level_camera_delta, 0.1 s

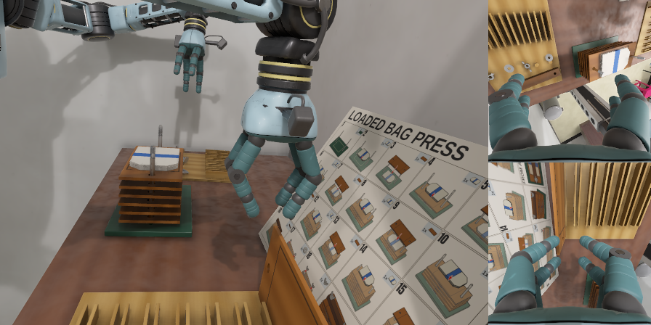R 45 161 410, -1 100 1, -99 -1 -16, 28, tips 19 -22 131, 19 22 131, -19 22 131, -19 -22 131. L -143 68 988, -1 93 -37, -3 -37 -93, 112, tips 19 71 128, 19 -72 128, -19 -72 128, -19 72 128. Base. Camera 333, 3 27 96, 100 -10 0

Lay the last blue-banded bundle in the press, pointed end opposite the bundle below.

R523516464499501498501t500500500i500501500m500500500r500500500 L500500500500500500500t500500500i500500500m500500499r500500500 B500500500
